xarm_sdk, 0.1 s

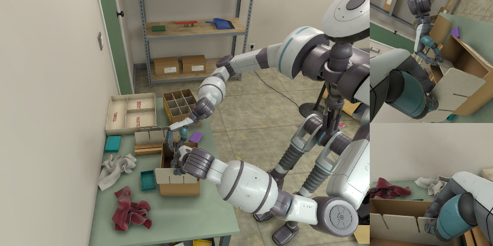R 663 -302 119, 43 43 -80, 79 -60 10, 0, tips 21 49 153, 31 66 154, 6 68 154. L 755 -105 228, 36 -28 -89, 52 85 -6, 0, tips 21 -49 153, 30 -66 154, 5 -67 154. Base. Camera 1051 493 1084, -36 -65 -67, -87 50 -1
right.set_servo_cartesian([663.1, -302.1, 119.5, 172.6, -36.6, 57.4])
right.set_gripper_position(0)
right.move_thumb(21.2, 48.9, 152.5)
right.move_index(30.6, 65.9, 154.5)
right.move_middle(5.7, 67.6, 154.1)
left.set_servo_cartesian([754.9, -104.6, 228.1, -175.9, 27.0, 150.8])
left.set_gripper_position(0)
left.move_thumb(21.4, -48.5, 152.5)
left.move_index(29.9, -65.9, 154.4)
left.move_middle(5.3, -66.6, 153.9)
base.move(0.0, 0.0, 0.0)

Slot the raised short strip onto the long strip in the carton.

right.set_servo_cartesian([666.3, -303.8, 110.4, 172.5, -36.7, 57.4])
right.move_thumb(24.2, 70.7, 144.1)
right.move_index(29.2, 50.1, 147.6)
right.move_middle(6.0, 60.3, 150.9)
left.set_servo_cartesian([727.7, -135.9, 226.2, -175.8, 27.0, 150.6])
left.move_thumb(23.4, -68.6, 144.5)
left.move_index(28.7, -52.0, 149.0)
left.move_middle(6.0, -58.9, 150.1)
